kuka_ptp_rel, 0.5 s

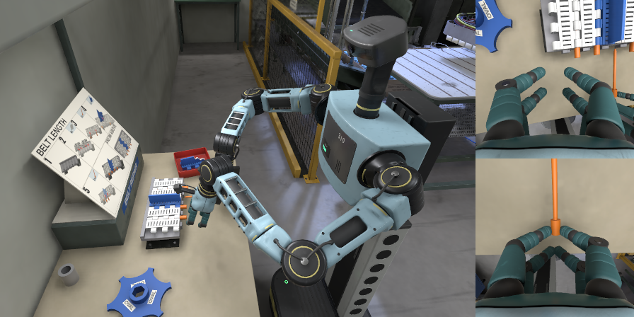R joints 74 39 -85 107 -107 88 -20, 450 -116 64, 6 -1 -100, -3 -100 1, 9, tips 18 -11 131, 19 14 131, -19 6 131, -19 -7 130. L joints 63 24 -60 95 -125 91 -39, 547 49 132, 31 -16 -94, -15 -98 12, 26, tips 19 21 131, 19 -21 131, -19 -21 131, -19 21 131. Torso joints 722. Base. Camera 503 679 816, -11 -80 -60, -99 13 1

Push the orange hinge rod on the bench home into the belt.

R: PTP_REL {A1 0.00, A2 -0.07, A3 0.00, A4 -0.04, A5 -0.01, A6 0.03, A7 0.03}
R: GRIP(0.0)
L: PTP_REL {A1 0.25, A2 -0.11, A3 -0.08, A4 -0.31, A5 0.14, A6 0.26, A7 -0.18}
